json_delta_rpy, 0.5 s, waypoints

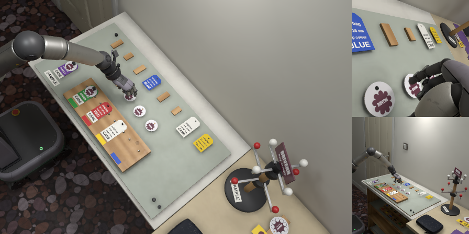R 503 -430 71, 1 -2 -100, 39 -92 2, 42, tips 12 1 104, 12 77 105, 6 36 62, -8 34 55. Base. Camera 118 -1003 1314, 35 26 -90, 76 -63 11

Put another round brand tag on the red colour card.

{"arm": {"position": {"x": 12.2, "y": -1.4, "z": -49.1}, "rotation": {"roll": 0.0, "pitch": 0.0, "yaw": 3.0}, "thumb": {"thumb_x": 0.0, "thumb_y": 1.0, "thumb_z": 0.0}, "index": {"index_x": 0.0, "index_y": -0.4, "index_z": 0.0}, "middle": {"middle_x": 0.0, "middle_y": 0.1, "middle_z": -0.4}, "ring": {"ring_x": 0.0, "ring_y": 0.0, "ring_z": -0.3}}, "base": {"forward": 0.0, "left": -0.1, "turn_left": 0.0}}
